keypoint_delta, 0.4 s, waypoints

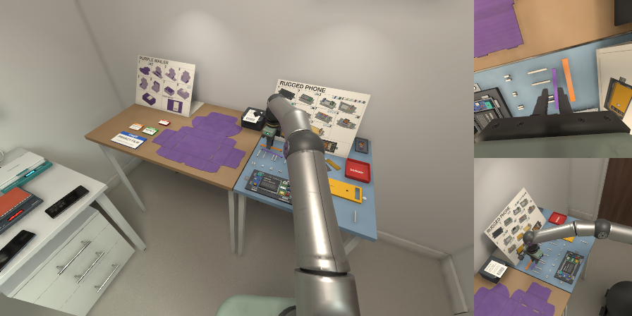R 159 638 733, -1 100 0, 53 1 85, 18. Base. Camera 691, 0 70 71, 100 0 0

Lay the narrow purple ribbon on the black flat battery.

R500501504500499501500499501
